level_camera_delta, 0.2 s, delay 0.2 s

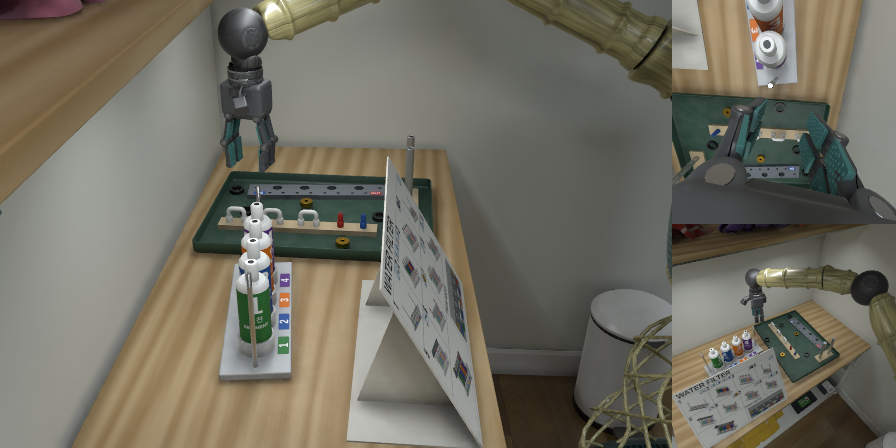R -163 525 1229, -1 100 0, -95 -1 32, 54. Base. Camera 1557, 0 48 88, 100 0 0

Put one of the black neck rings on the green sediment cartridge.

R482543590500500500500 B500500500
